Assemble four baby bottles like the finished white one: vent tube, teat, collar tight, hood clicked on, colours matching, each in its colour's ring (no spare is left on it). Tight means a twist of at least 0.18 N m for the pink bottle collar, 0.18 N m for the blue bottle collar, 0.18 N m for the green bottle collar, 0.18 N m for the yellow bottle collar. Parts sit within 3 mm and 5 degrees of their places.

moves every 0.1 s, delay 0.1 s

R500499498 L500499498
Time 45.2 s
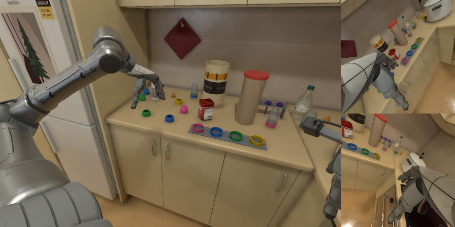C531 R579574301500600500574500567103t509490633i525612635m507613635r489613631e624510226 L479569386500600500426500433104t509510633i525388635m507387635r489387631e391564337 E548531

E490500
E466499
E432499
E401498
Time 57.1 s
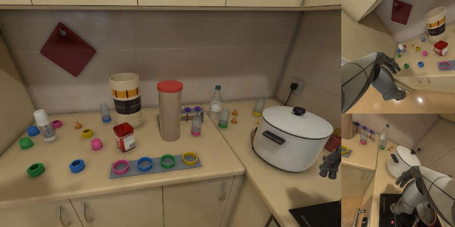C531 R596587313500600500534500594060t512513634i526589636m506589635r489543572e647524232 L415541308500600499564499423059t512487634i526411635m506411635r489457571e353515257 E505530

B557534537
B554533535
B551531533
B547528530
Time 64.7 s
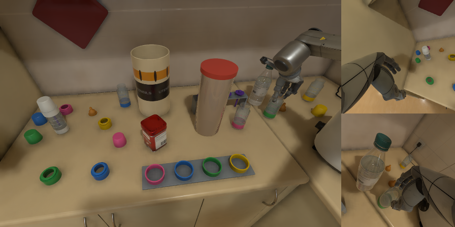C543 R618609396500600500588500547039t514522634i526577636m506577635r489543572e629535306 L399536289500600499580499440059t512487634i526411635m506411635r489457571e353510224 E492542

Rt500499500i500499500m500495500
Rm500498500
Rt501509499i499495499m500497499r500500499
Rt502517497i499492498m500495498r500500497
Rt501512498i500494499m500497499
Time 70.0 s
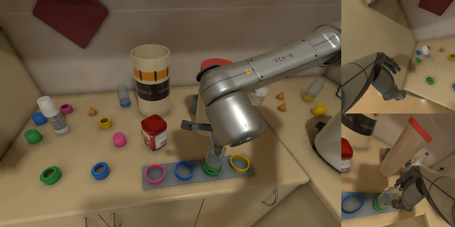C543 R536602326507600500537498593034t514524634i526575635m507574635r489546560e599523328 L399537289500600499580499440059t512487634i526411635m506411635r489457571e353510224 E492542

R501505499t500514497e497499501
R501505499t500514497i498491498e497499501
R501505499t500514497e497499501
R501505499t500514497e498499501
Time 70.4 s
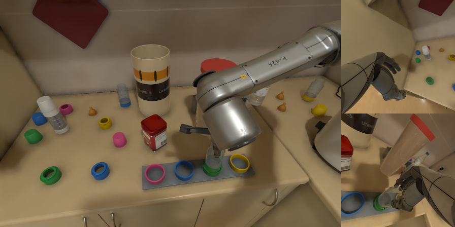C543 R535604326507600500537497593034t514524634i526575635m507574635r489546560e597523329 L399536289500600500580499440059t512487634i526411635m506411635r489457571e353510224 E492542

R501505499t500514497
R501504499t500514497
R501504499t500514497
Rt500514497
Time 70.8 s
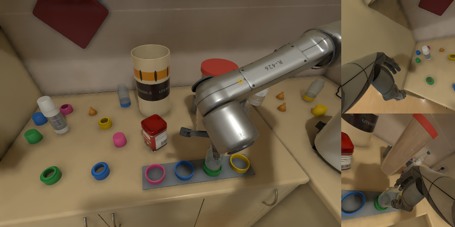C543 R536607326507600500537497593034t514524634i526575635m506574635r489546560e596524329 L399537289500600499580499440059t512487634i526411635m506411635r489457571e353510224 E492542

Rt500514497
Rt500514497m500495499
Rt500514497
Rt500508499i499495499m500497500
R501498499t500501500i500499500m500499500
Rt500499500i500501500m500500499
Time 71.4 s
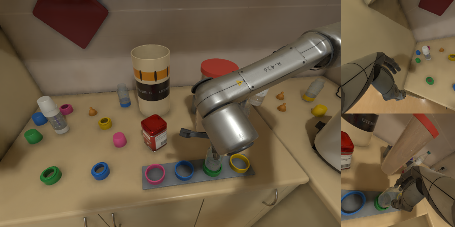C543 R536607326507600500537497593035t514523634i526575636m506574635r489546560e596523329 L399537289500600499580499440059t512487634i526411635m506411635r489457571e353510224 E492542

R501498499m500501500
R501494499t500500499i500501500m500502500
R501487499t500499500i500501500m500502500
R503481500500499500500t500498500i500502500m500502500
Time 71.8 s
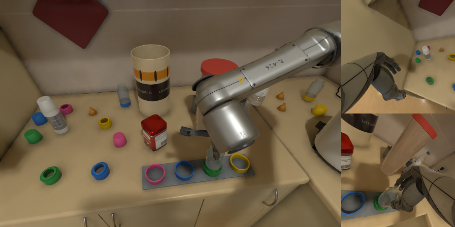C543 R536604326507600500537497593039t514522634i526577636m506576635r489546560e597521328 L399537289500600499580499440059t512487634i526411635m506411635r489457571e353510224 E492542

R509477503499498500500t499495500i500507500m500506500r500499502
R518475508499497501500t499493500i500510500m500509500r500499506
R530476514500495501500t499493500i500509500m500510500r500498508
R540479520500493501500r500498507
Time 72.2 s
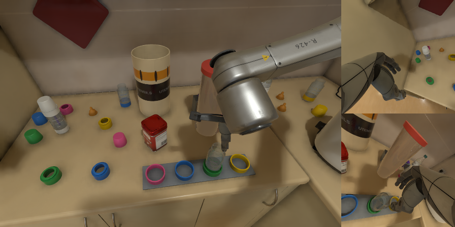C543 R543594330506600499532498595054t513515634i526586636m506585635r489545565e613515316 L399537289501600499580499440059t512487634i526411635m506411635r489457571e353510224 E492542

R544484524500492502500r500499505
R543489529500492502500
R540495534500491502500r500500502
R536501538500489502500
